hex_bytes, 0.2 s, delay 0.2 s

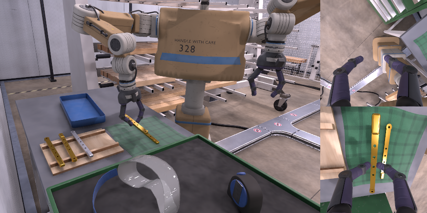R -86 389 792, 14 99 10, 81 -17 56, 12, tips 0 -15 145, 0 14 146. L 389 235 761, 0 100 0, -100 0 9, 50, tips 0 34 146, 0 -33 147. Base. Camera 459, 2 37 93, 100 -5 0

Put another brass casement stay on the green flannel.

7FE83E8D97B07EA807FFF8008008008008008008008008008008008009A8800800800800800800800800800
